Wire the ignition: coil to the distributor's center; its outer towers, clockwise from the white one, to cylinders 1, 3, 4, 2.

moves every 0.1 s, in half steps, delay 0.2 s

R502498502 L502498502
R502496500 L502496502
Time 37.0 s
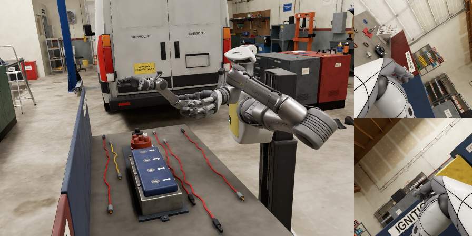C517 R430570656472504404408471526104t509490633i525612635m507613635r489613631e511631748 L504557494403497476477490597104t509510633i525388635m507387635r489387631e603579474

R502488500e498490498 L502488502e498488500
R504478500e500480498 L504476500e500476500
R504466502e502468500 L504466500e500464500
R504458502e500460500 L504458502e498456500
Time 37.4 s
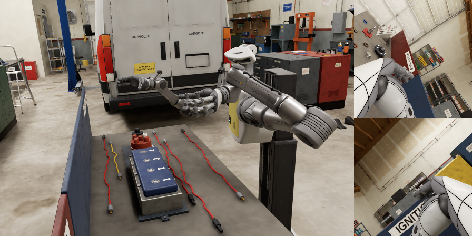C517 R430568656472504404408471526104t509490633i525612635m507613635r489613631e511630748 L504555494403497477477490597104t509510633i525388635m507387635r489387631e603578474

R502450502e496452500 L502450502e496452500
R502446502e494450500 L502444502e494452500
R502450500e496454500 L502448502e494456500
R502458500e498460498 L504458500e498458500
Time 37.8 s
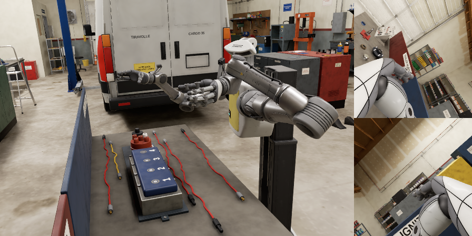C517 R431560656472504404408471526104t509490633i525612635m507613635r489613631e511622748 L504548494403497476477490597104t509510633i525388635m507387635r489387631e603570474

R502456502e500458498 L504456500e500456500
R504454502e500456498 L502454502e498452500
R504452502e500456500 L502452502e496452500
R502456502e500458500 L502458502e498454500
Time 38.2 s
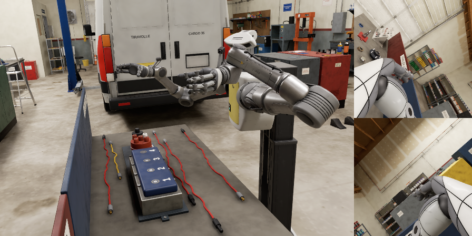C517 R430549656472504404408471526104t509490633i525612635m507613635r489613631e511613748 L504536494403497477477490597104t509510633i525388635m507387635r489387631e603561474

R502456500e498458500 L504456500e500454500
R502458500e500460498 L504458500e500456500
R504456502e500458498 L504456502e498454500
R504454502e500456500 L502454502e496452500
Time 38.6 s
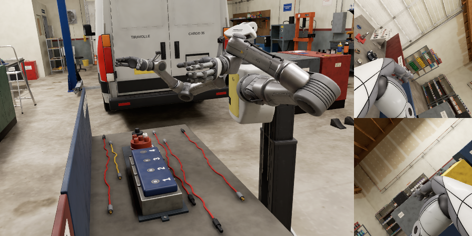C517 R430541656472504404408471526104t509490633i525612635m507613635r489613631e511603748 L504529494403497476477490597104t509510633i525388635m507387635r489387631e603552474

R504454502e500456500 L502454502e496452500
R502454500e498456500 L502454502e498454500
R502456500e498458498 L504454502e498454500
R502456502e500458498 L504454502e498454500
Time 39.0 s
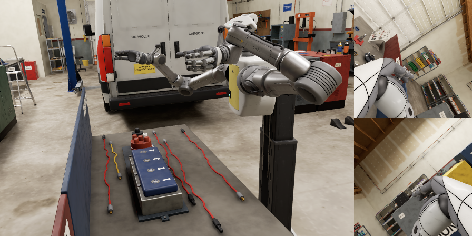C517 R430531656472504404408471526104t509490633i525612635m507613635r489613631e511594748 L504518494403497476477490597104t509510633i525388635m507387635r489387631e603543474

R504454502e500456500 L504454500e498452500
R504454502e500456500 L502454500e498454500
R504456502e500458500 L502456502e498454500
R502462500e500462498 L502462502e500456500
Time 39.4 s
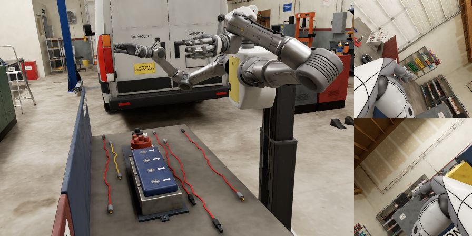C517 R430523656472504404408471526104t509490633i525612635m507613635r489613631e511585748 L504510494403497476477490597104t509510633i525388635m507387635r489387631e603533474

R502470500e504468498 L504470502e502460500
R502482502e504480498 L504482502e500476502
R504492502e502492500 Le498488500
hold
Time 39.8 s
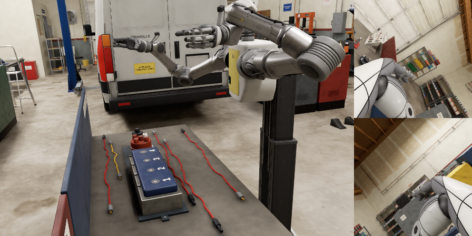C517 R430515656472504404408471526104t509490633i525612635m507613635r489613631e511577748 L504502494403497476477490597104t509510633i525388635m507387635r489387631e603525474

hold
hold
hold
B500500502
B500501514
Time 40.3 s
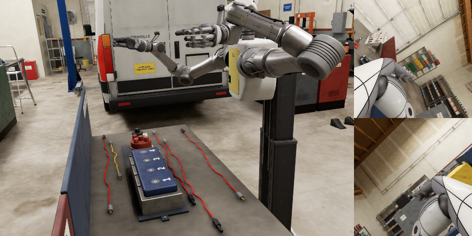C517 R430515656472504404408471526104t509490633i525612635m507613635r489613631e512576748 L504502494403497476477490597104t509510633i525388635m507387635r489387631e603524474

B500501532
B500502549
B501503557
B501503556
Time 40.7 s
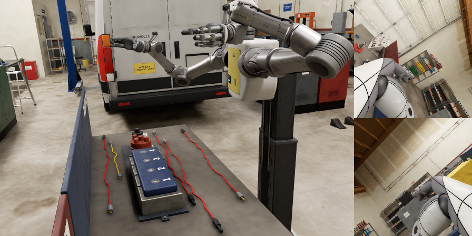C517 R429515646478504403407471520104t509490633i525612635m507613635r489613631e507576744 L512502489405497470471490595104t509510633i525388635m507387635r489387631e610524474

B500502546
L502496504 B500501528
hold
hold
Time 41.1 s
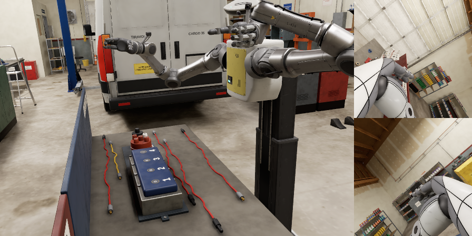C517 R428514618492504400405471506104t509490633i525612635m507613635r489613631e489576727 L533502475410497457457490590104t509510633i525388635m507387635r489387631e633524476

hold
hold
hold
hold
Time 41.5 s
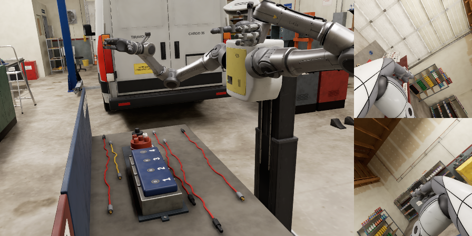C517 R428514618493504400405471506104t509490633i525612635m507613635r489613631e488576725 L534501476410497456457490590104t509510633i525388635m507387635r489387631e636524477

hold
hold
hold
Lm500501500
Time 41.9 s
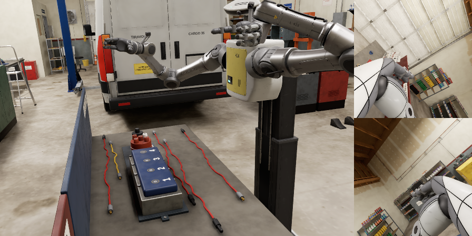C517 R428514618493504400405471506104t509490633i525612635m507613635r489613631e488576725 L535502475410497456457490590104t509510633i525388635m507387635r489387631e636524477

Li498500500m499513501r500507501
Li495500500m498546486r499535497
Li493500500m499557464r499565471
Li494500500m501547451r500557448
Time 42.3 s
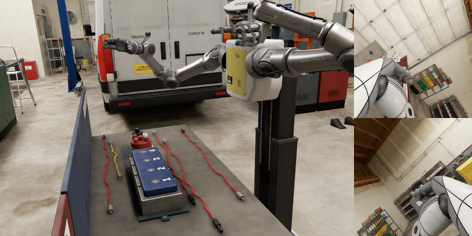C517 R428514618493504400405471506104t509490633i525612635m507613635r489613631e488576725 L534502476410497456457490590102t509510633i524387635m506396636r489391632e636524477

Lm502521463r500530446
Lm501506483r500506469
Lm501502493r501501489
Lm500500495r501501497
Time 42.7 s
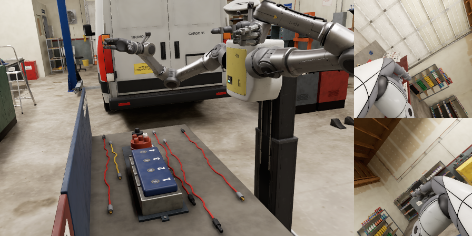C517 R428514618493504400405471506104t509490633i525612635m507613635r489613631e488576725 L534502476410497456457490590074t509510633i517388634m506453586r488456578e636524477

hold
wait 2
Ri498500500m499490500r500496501
Ri495500500m498463491r499475498
Ri493500500m499441467r499439478
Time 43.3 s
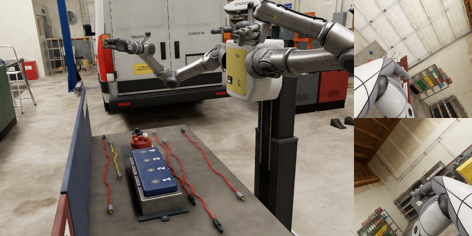C517 R428514618493504400405471506104t509490633i525612635m507613635r489613631e488576725 L534502476410497456457490590074t509510633i517388634m507453580r489457572e636524477

Ri494500499m501449450r500437450
Rr502462445
Rm501493481r502490463
Rm501498493
